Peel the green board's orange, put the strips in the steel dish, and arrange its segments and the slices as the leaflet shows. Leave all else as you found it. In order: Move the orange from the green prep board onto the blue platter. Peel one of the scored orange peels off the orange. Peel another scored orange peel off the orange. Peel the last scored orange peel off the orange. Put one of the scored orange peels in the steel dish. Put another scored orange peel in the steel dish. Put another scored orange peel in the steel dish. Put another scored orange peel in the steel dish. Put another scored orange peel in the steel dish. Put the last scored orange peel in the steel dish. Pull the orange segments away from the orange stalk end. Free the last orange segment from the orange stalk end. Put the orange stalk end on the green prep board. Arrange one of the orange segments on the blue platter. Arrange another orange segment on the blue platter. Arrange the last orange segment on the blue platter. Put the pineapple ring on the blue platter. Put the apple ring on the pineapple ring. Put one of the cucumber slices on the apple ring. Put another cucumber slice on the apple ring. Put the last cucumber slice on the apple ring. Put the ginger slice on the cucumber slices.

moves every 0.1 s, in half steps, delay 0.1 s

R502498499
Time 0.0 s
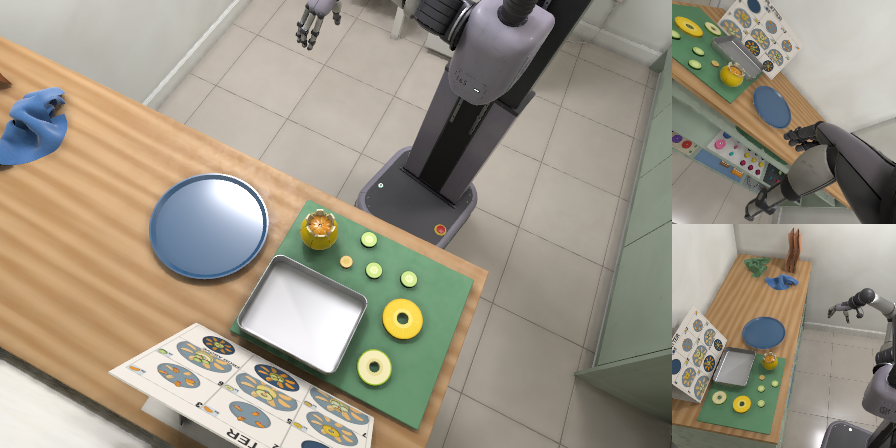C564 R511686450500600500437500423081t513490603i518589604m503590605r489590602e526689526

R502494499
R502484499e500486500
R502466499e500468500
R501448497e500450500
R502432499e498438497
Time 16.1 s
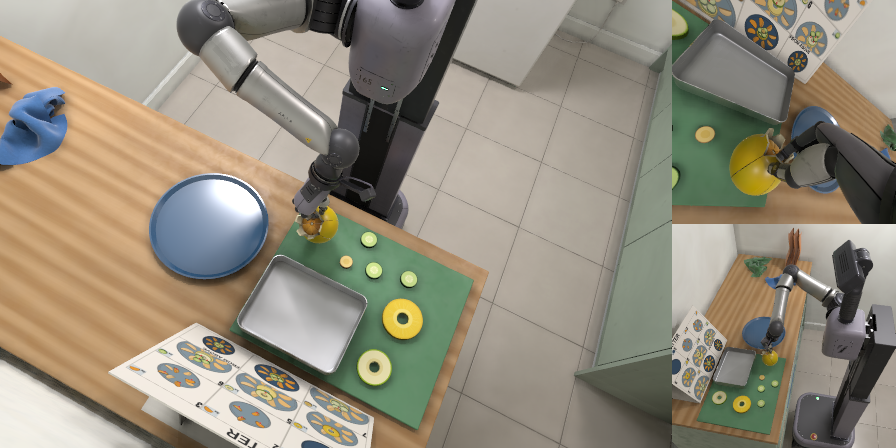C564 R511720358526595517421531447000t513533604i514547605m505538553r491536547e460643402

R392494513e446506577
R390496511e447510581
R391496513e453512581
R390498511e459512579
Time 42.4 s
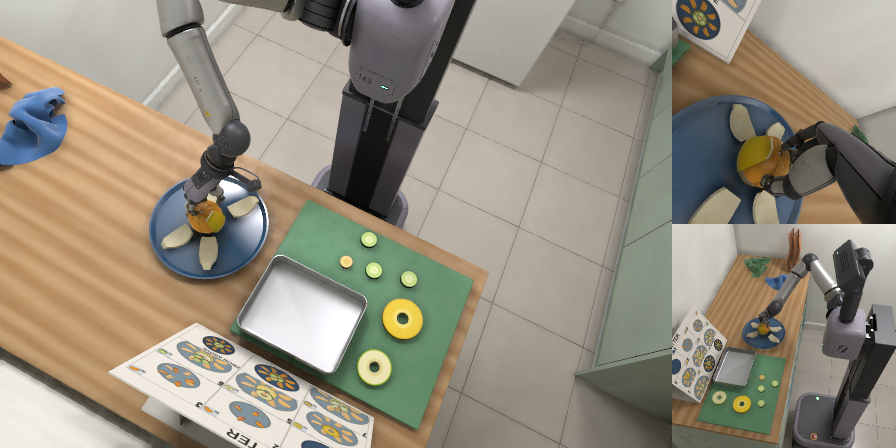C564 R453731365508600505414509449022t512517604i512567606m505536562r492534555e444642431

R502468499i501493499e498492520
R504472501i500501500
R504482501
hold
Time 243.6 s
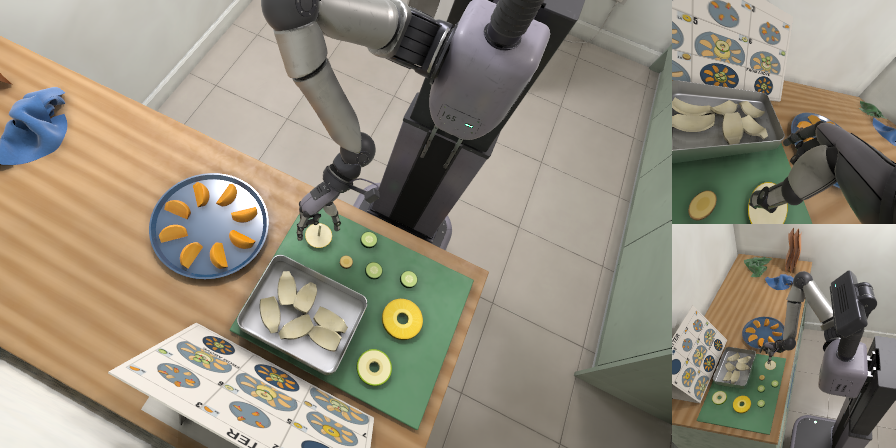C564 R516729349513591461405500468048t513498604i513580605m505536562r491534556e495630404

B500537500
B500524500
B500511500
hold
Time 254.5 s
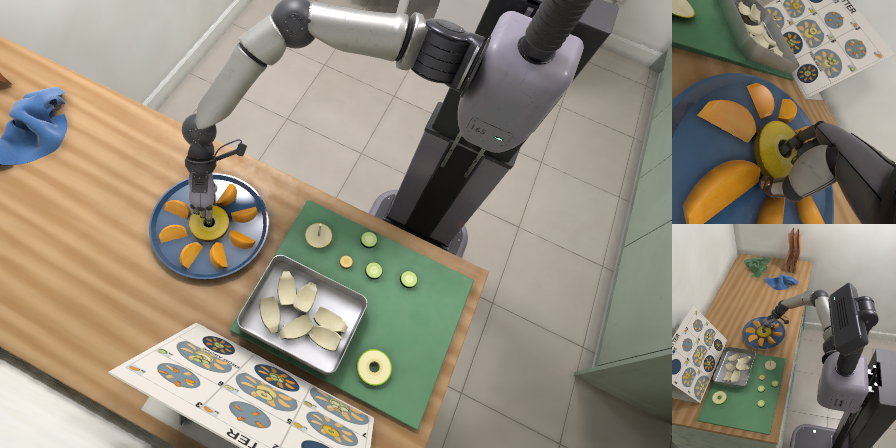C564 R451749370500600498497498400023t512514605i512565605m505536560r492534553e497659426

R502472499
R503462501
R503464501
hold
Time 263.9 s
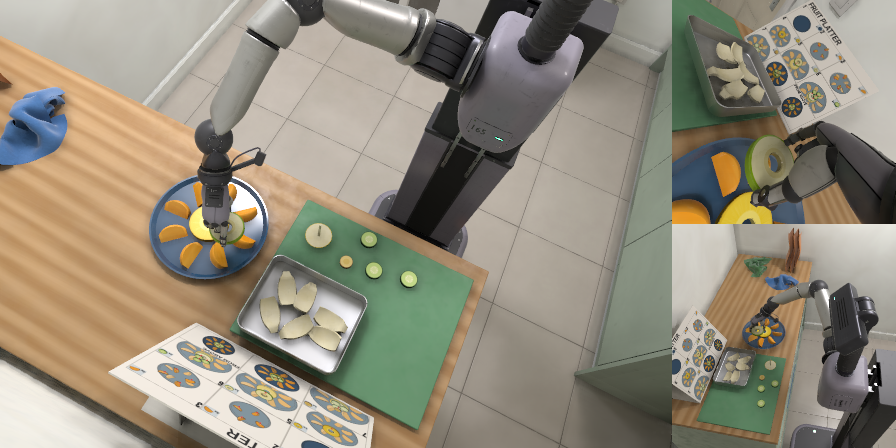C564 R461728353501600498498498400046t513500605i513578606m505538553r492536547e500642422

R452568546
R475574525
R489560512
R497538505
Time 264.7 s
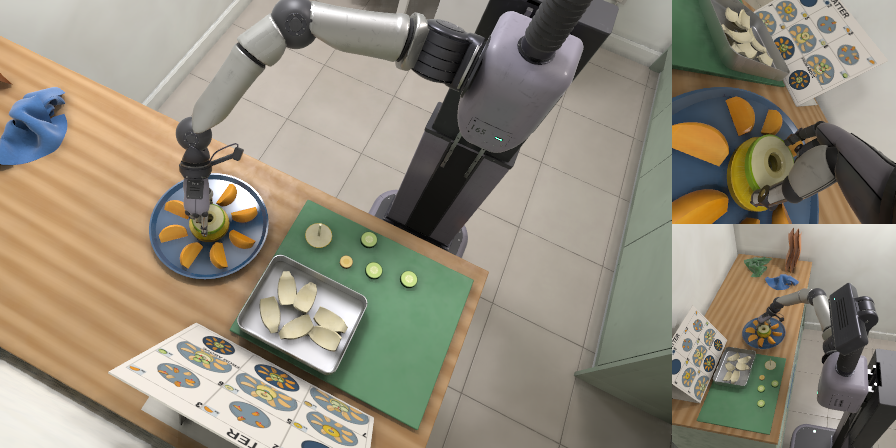C564 R451742363500600498497498400046t513500605i513578606m505538553r492536547e497656423

hold
hold
hold
R503496497
hold
hold
R502498499
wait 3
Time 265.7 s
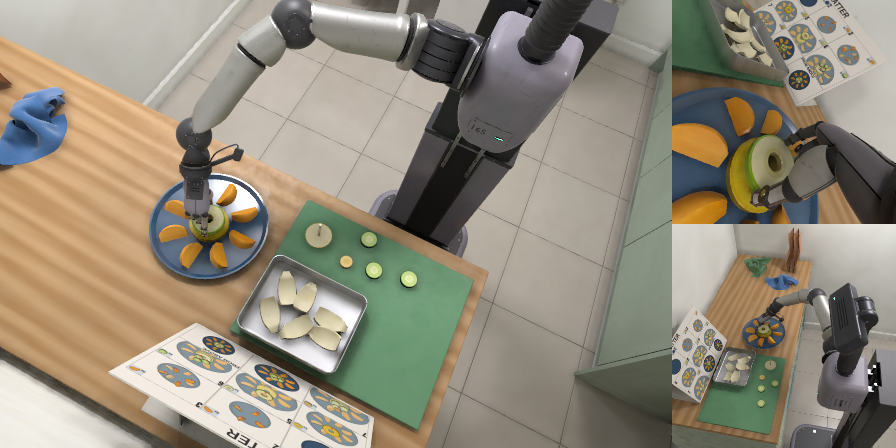C564 R451742362500600498497498400046t513500605i513578606m505538553r492536547e497656422

R503506501
R503514503
R503520503
R503520501
R502514499
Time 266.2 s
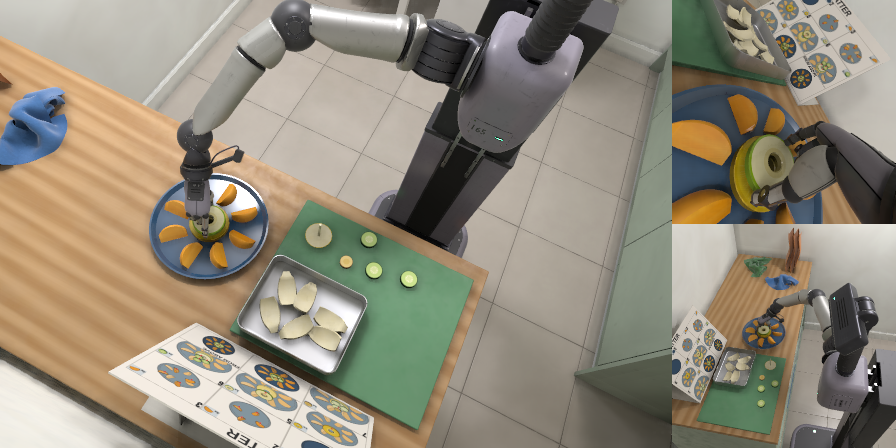C564 R451745363501600498497498400046t513500605i513578606m505538553r492536547e497657422

R502508499
hold
hold
hold
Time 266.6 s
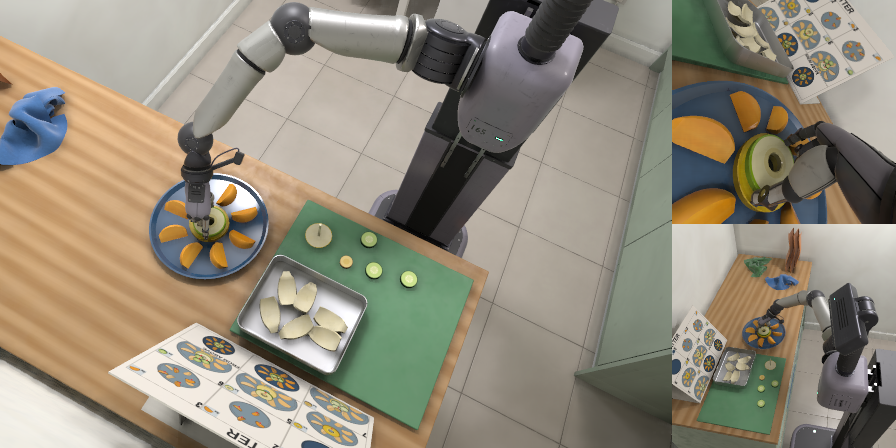C564 R451746363500600498497498400046t513500605i513578606m505538553r492536547e497659421

Rt501507500i500494500
Rt500502500i500498500
Rt500499500i500501500
Rt500498500i500502500
Rt500497500i500503500
Rt500496500i500504500
Rt500496500i500505500m500499504r500499504
Rt500497499m500500505
Rt500498499m500500505r500499504
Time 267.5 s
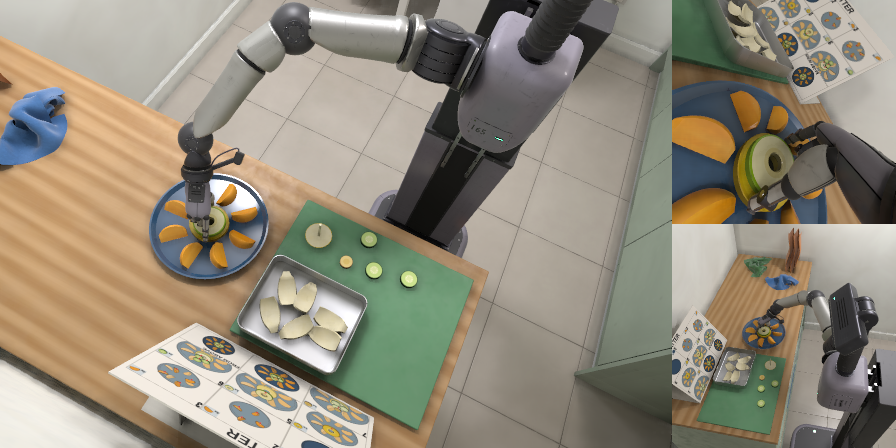C564 R451746363500600498497498400055t513494605i513586605m505537555r492535549e497659421

Ri500501500m500500505r500499505
R502496499m500499504
R502488499t500499500i500502499m500499504r500500504
R502476499r500500502
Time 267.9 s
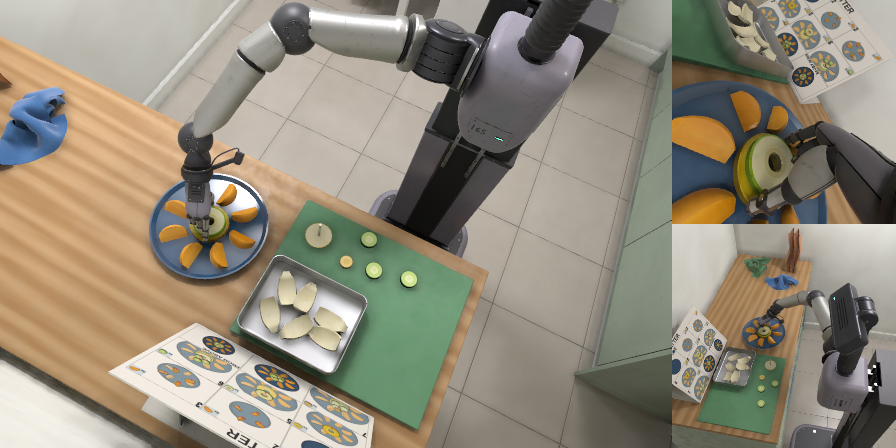C564 R451746363500600498497498400056t513492604i513586605m505537561r492534554e497659422

R503466501
R503462501
R503470501
hold
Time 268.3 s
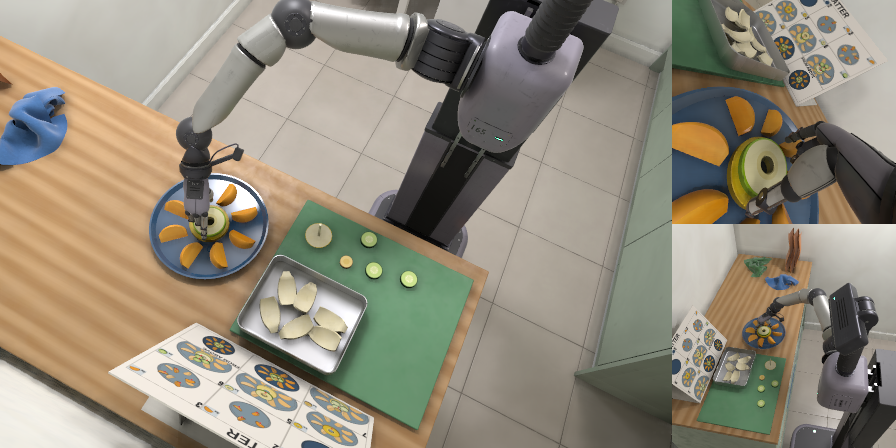C564 R451742363500600498497498400057t513492604i513587604m505536562r492534556e497656423

hold
hold
R502496499
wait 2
R503494501t500501500i500499500
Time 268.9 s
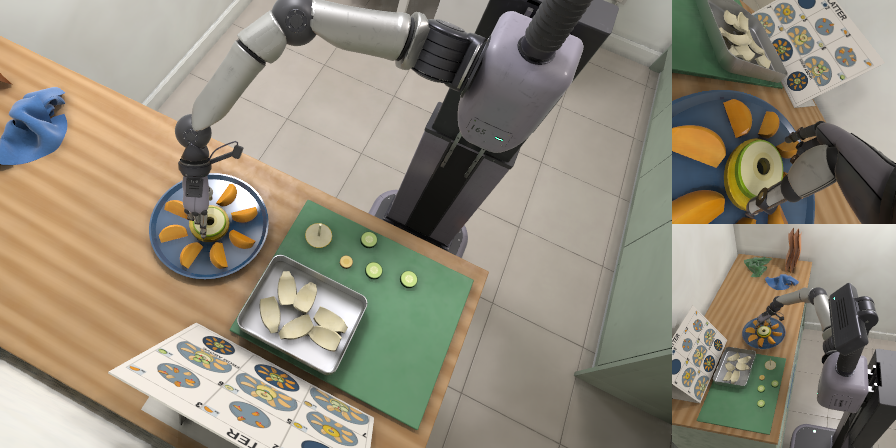C564 R451740363500600498497498400057t513492604i513587604m505536562r492534556e497655423

R502472499t500511501i500487501
R506444498t500514501i500485501
R515416495t500512500i500493500
R533404491t500503500i500496500
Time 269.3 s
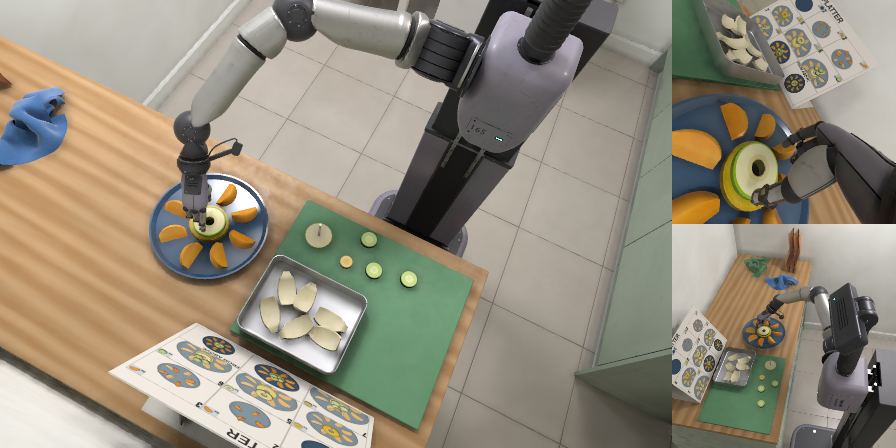C564 R451736363500600498497498400040t513503605i513574605m505536562r492534556e498653424

R564414483t500503499i500498500e527416523
R599432475t500503500i500493500m500500499r500500499e532410519
R630456467t500502500i500499500m500501500r499500500
R650476462r500500501
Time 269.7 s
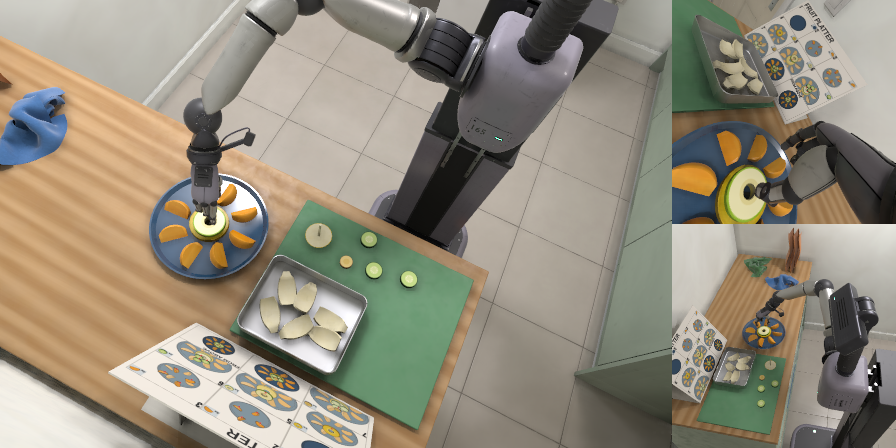C564 R460724360500600498497498400033t513507605i513570605m505536562r492534555e501641428

R660490461i500502500m500500501r500500501
R664496460
R665498457
R667498457
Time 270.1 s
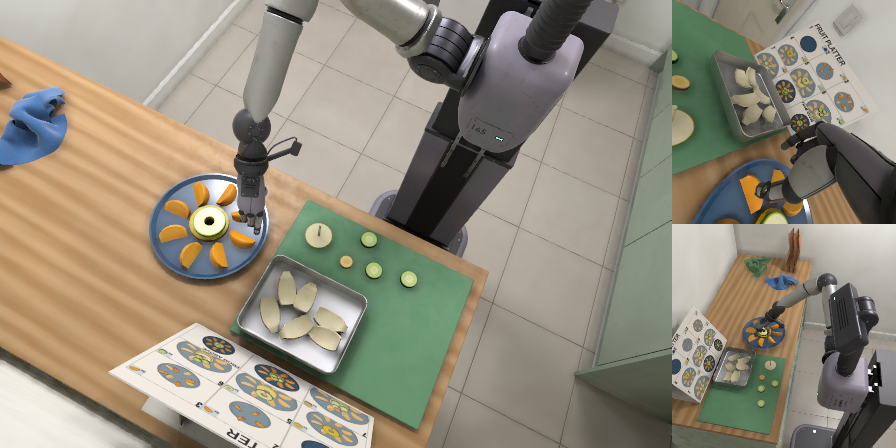C564 R484722354500600498497498400034t513507605i513571605m505537563r492534556e506629427

R667498457
R667498457
R667500457
R667500457
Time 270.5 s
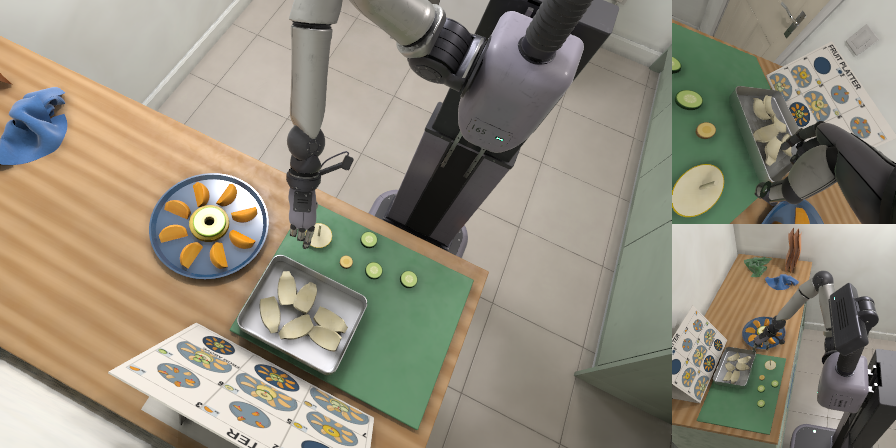C564 R509721347500600498497498400034t513507605i513571605m505537563r492534556e511622420

R665504457e536480406
R657512460e534492400
R637532467
R609552474
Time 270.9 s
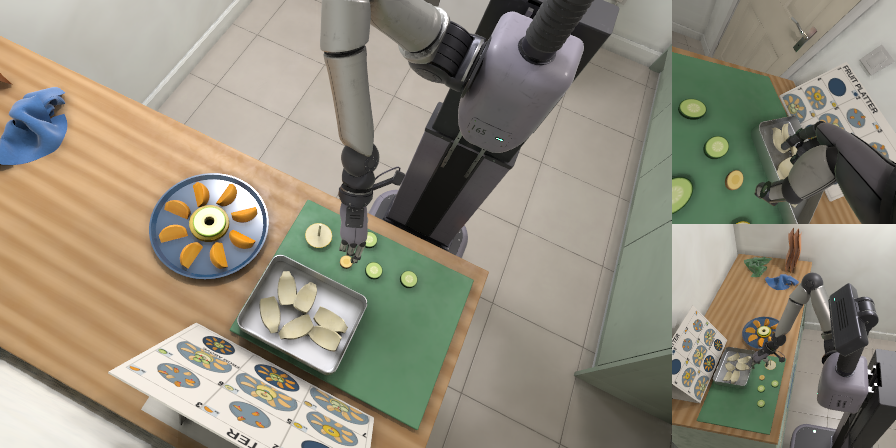C564 R534722340500600498497498400034t513507605i513571605m505537563r492534556e517617405

R575568483
R545576489
R521576495
R510570499
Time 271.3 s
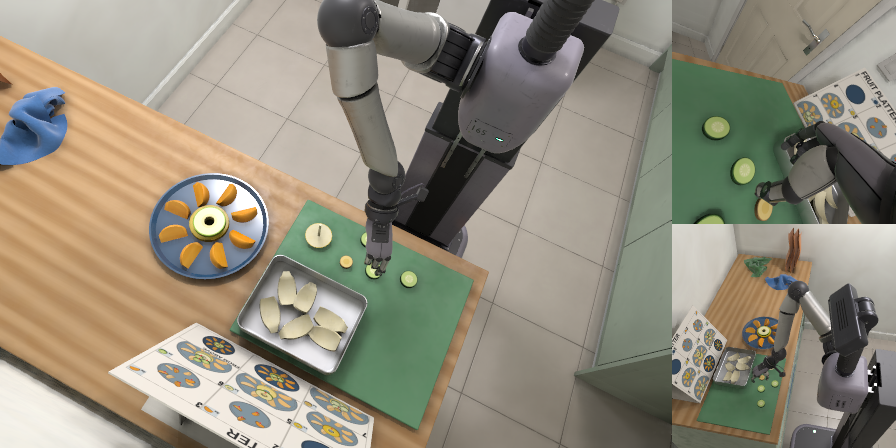C564 R545732338500600498497498400034t513507605i513571605m505537563r492534556e517624391

R504550501
hold
hold
hold
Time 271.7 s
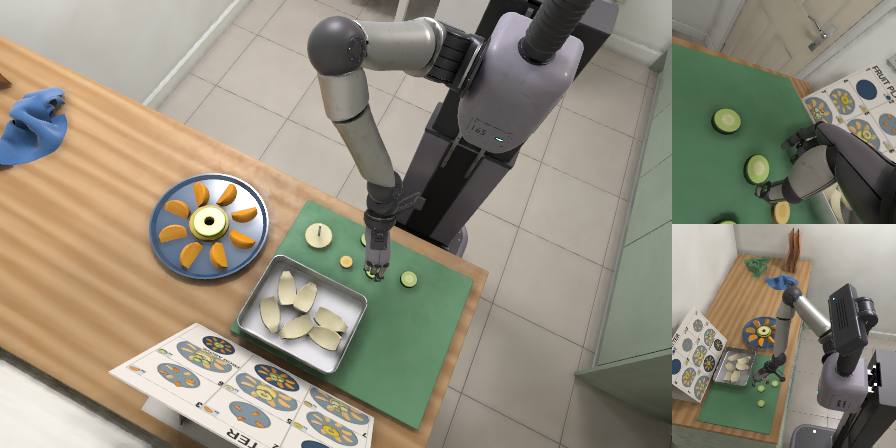C564 R546740337500600498497498400034t513507605i513571605m505537563r492534556e514633386

hold
hold
R502514499
R504528499
R504536499
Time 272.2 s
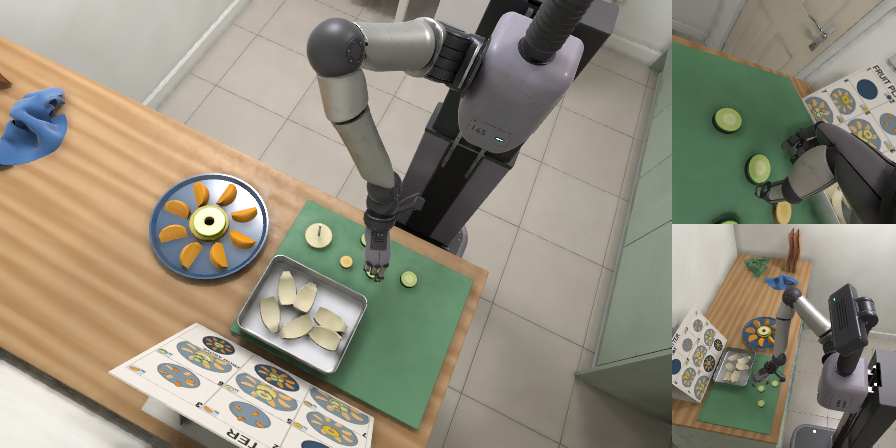C564 R546741338500600498497498400034t513507605i513571605m505537563r492534556e514634386

R502536499
R502532499
R502528499
hold
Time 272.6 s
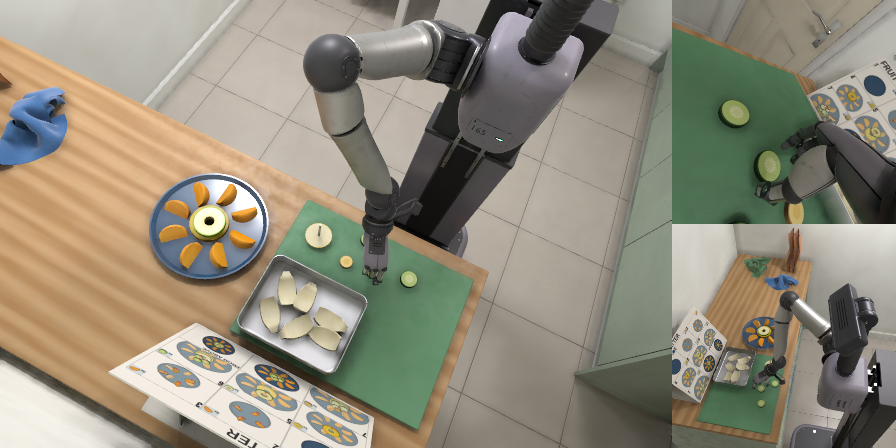C564 R546747337500600498497498400034t513507605i513571605m505537563r492534556e513639383

R503510501
hold
hold
hold
hold
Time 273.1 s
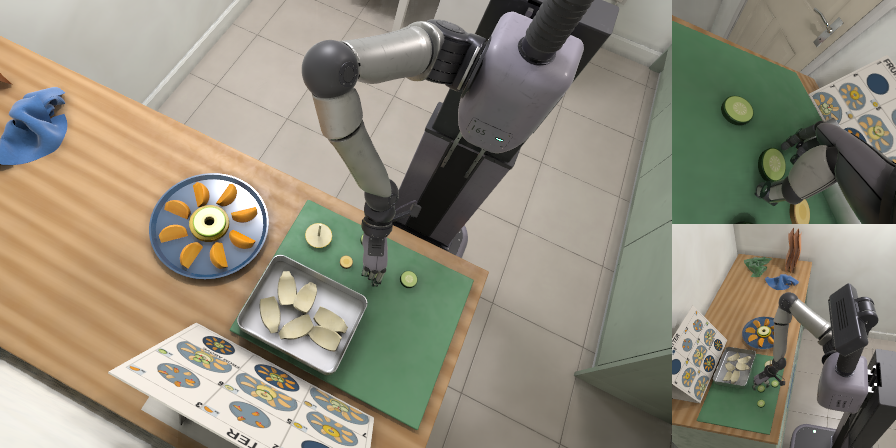C564 R546749337500600498497498400034t513507605i513571605m505537563r492534556e512642382

Rt500503500i500495500
Rt500504500
Ri500495500
Rt500504500i500495500
Rt500504500i500495500
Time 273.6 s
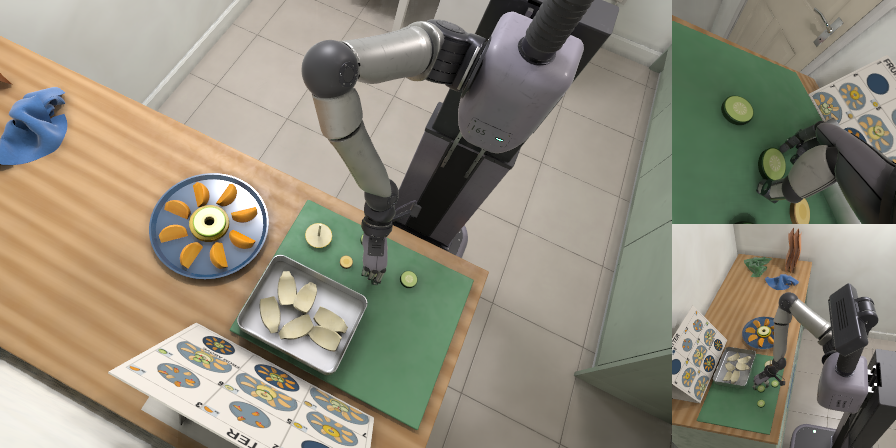C564 R546749337500600498497498400029t513510605i513566605m505537563r492534556e512642382

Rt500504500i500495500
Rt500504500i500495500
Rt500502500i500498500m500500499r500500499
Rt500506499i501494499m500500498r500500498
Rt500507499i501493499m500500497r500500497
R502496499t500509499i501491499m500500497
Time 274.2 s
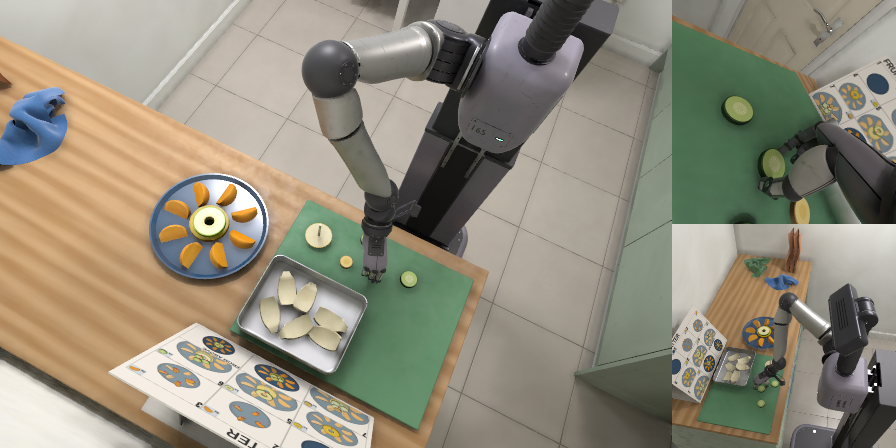C564 R546749337500600498497498400024t513513605i513562605m505537562r492534555e512642382

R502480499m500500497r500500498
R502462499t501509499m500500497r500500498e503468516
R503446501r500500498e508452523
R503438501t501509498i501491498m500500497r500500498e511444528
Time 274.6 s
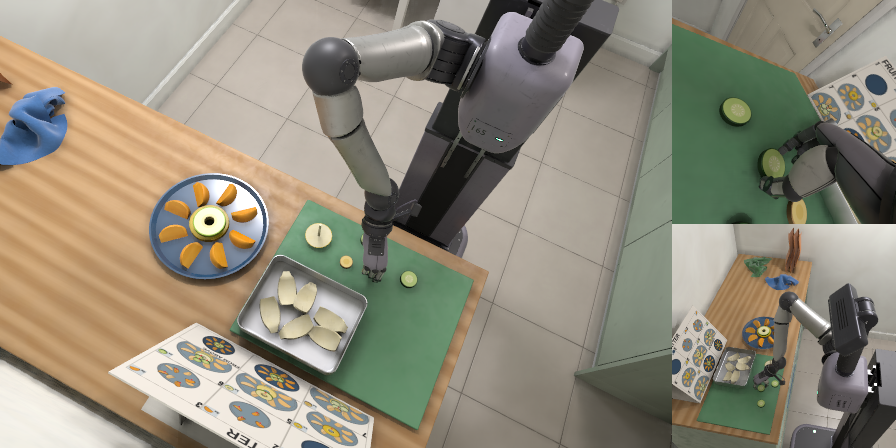C564 R546747337500600498497498400020t513516605i513559605m505537558r492534552e512640383

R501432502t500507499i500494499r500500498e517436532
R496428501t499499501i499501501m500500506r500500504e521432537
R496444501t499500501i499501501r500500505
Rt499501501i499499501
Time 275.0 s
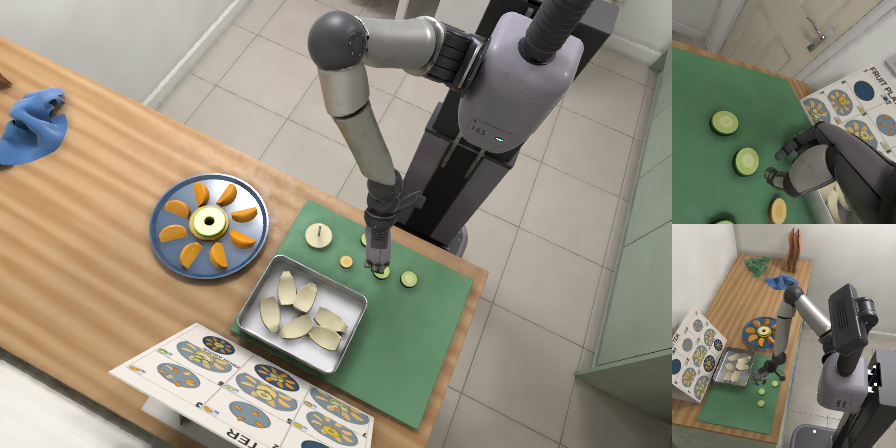C564 R546737337500600498497498400006t513525603i514551604m505536557r492534551e514631388

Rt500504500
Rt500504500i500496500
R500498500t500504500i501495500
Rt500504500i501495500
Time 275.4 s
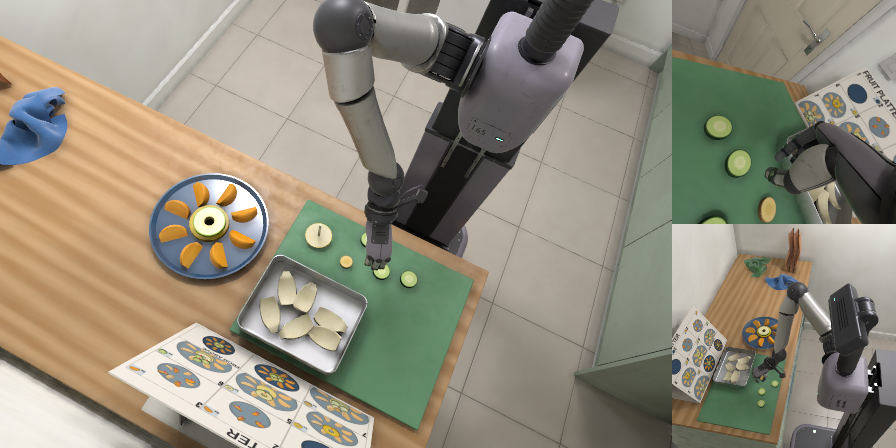C564 R545733338500600498497498400004t513527604i513550605m505537563r492534555e516627390

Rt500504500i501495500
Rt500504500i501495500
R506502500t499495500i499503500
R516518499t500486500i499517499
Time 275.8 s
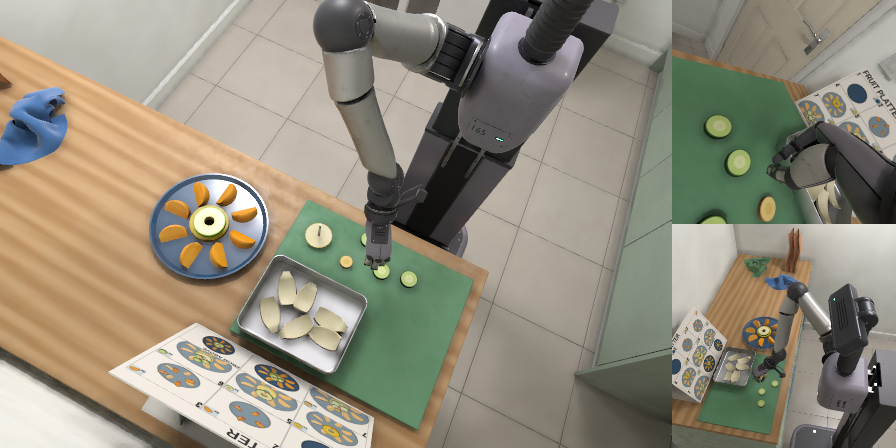C564 R545733338500600498497498400000t513531604i514545606m505537563r492534555e516627390

R527534497t500477500i499525500
R533544497t500481500i499523498
R533542497
R525530498
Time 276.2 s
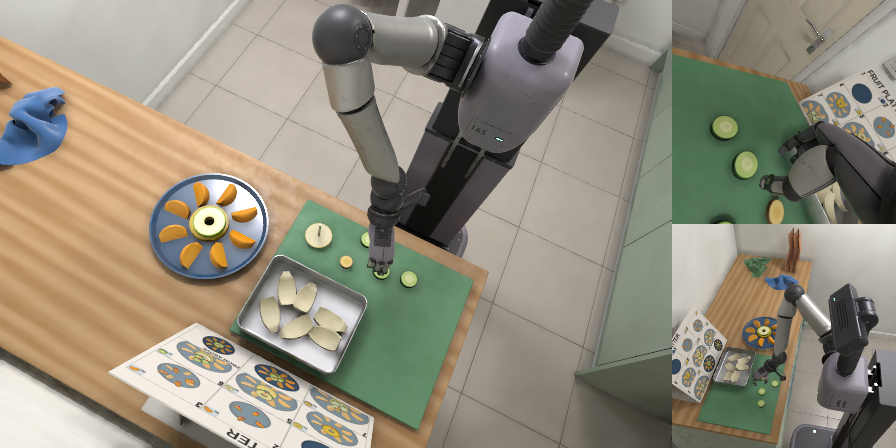C564 R548736337500600498497498400026t513512605i513566606m505537563r492534555e515630386

R515516499t500498500i500502500
hold
hold
hold
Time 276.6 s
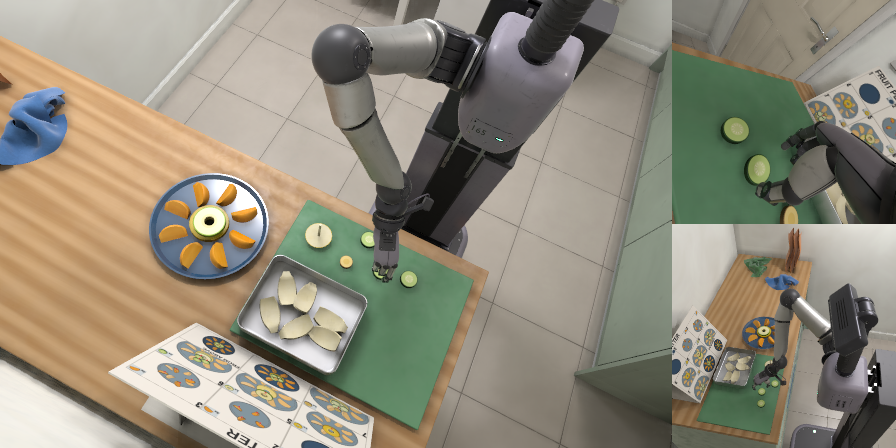C564 R550740337500600498497498400034t512507604i512572605m505537563r492534555e516634383

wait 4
R503500501501500502500
hold
hold
hold
